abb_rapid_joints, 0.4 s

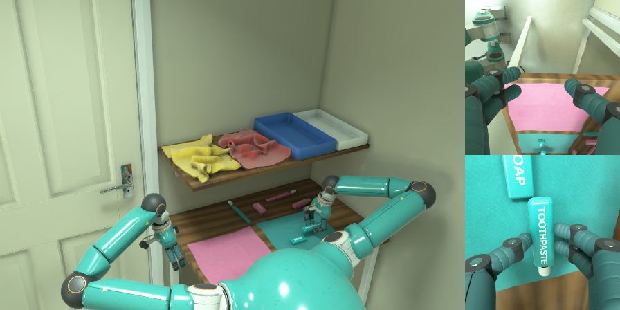R joints 92 129 -63 135 101 -62 38, 397 -401 46, 28 0 -96, 96 -5 28, 22, tips 0 -19 145, 12 19 147, -12 19 147. L joints 95 85 -29 128 -64 96 70, 392 195 123, 1 -26 -97, 100 -4 2, 49, tips 0 34 145, 12 -32 147, -12 -32 147. Torso joints 309. Base. Camera -629 612 1069, 76 -46 -46, -50 -86 4
T_ROB_R: MoveAbsJ [92.3,129.2,-62.6,134.8,100.9,-61.7,38.0], vmax, fine, tool0;
T_ROB_R: g_MoveTo 21.6;
T_ROB_R: Set_thumb [0.0,-19.3,145.3];
T_ROB_R: Set_index [11.5,19.3,146.6];
T_ROB_R: Set_middle [-11.5,19.4,146.5];
T_ROB_L: MoveAbsJ [94.5,85.2,-28.8,127.9,-64.0,96.2,69.7], vmax, fine, tool0;
T_ROB_L: g_MoveTo 49.5;
T_ROB_L: Set_thumb [0.0,34.1,145.2];
T_ROB_L: Set_index [11.5,-32.5,146.6];
T_ROB_L: Set_middle [-11.5,-32.5,146.6];
Set_torso [309.0];
Set_base [0.0,0.0,0.0];

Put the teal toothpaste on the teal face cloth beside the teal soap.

T_ROB_R: MoveAbsJ [90.3,124.4,-61.1,130.1,105.0,-70.2,35.6], vmax, fine, tool0;
T_ROB_R: g_MoveTo 6.6;
T_ROB_R: Set_thumb [0.0,-11.2,142.4];
T_ROB_R: Set_index [11.5,12.8,144.7];
T_ROB_R: Set_middle [-11.5,12.8,144.7];
T_ROB_L: g_MoveTo 49.6;
T_ROB_L: Set_thumb [0.0,33.8,145.1];
T_ROB_L: Set_index [11.5,-32.7,146.4];
T_ROB_L: Set_middle [-11.5,-32.7,146.4];
Set_base [-0.1,0.1,0.0];
